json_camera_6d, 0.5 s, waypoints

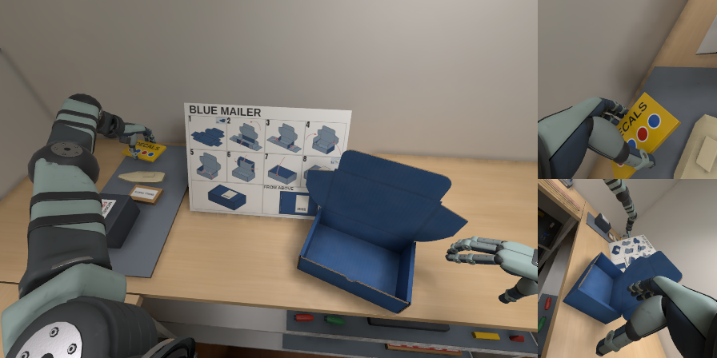R 363 169 429, -18 53 83, -71 -65 26, 81, tips 12 -10 103, 18 89 104, 3 89 106, -11 90 102. L -409 -100 811, -1 68 73, -34 68 -65, 73, tips 13 2 105, 18 -80 105, 3 -87 105, -11 -80 102. Base. Head 28 47. Camera 1414, 0 -68 -73
{"right": {"position": [0.363, 0.169, 0.429], "rotation": [-0.680, 0.539, -0.496, -0.709, -0.655, 0.261], "gripper": 0.081, "thumb": [0.012, -0.010, 0.103], "index": [0.018, 0.089, 0.104], "middle": [0.003, 0.089, 0.106], "ring": [-0.011, 0.090, 0.102]}, "left": {"position": [-0.409, -0.100, 0.811], "rotation": [0.942, 0.248, -0.227, -0.336, 0.685, -0.646], "gripper": 0.073, "thumb": [0.013, 0.002, 0.105], "index": [0.018, -0.080, 0.105], "middle": [0.003, -0.087, 0.105], "ring": [-0.011, -0.080, 0.102]}, "base": [0.000, 0.000, 0.000], "head": [0.488, 0.820]}

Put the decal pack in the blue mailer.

{"right": {"position": [0.363, 0.169, 0.429], "rotation": [-0.680, 0.540, -0.496, -0.709, -0.655, 0.260], "gripper": 0.081, "thumb": [0.012, -0.010, 0.104], "index": [0.017, 0.089, 0.105], "middle": [0.003, 0.090, 0.106], "ring": [-0.011, 0.090, 0.102]}, "left": {"position": [-0.399, -0.136, 0.745], "rotation": [0.941, 0.248, -0.228, -0.337, 0.683, -0.648], "gripper": 0.058, "thumb": [0.014, -0.012, 0.106], "index": [0.018, -0.069, 0.106], "middle": [0.003, -0.087, 0.105], "ring": [-0.010, -0.078, 0.102]}, "base": [0.000, 0.000, 0.000], "head": [0.488, 0.820]}
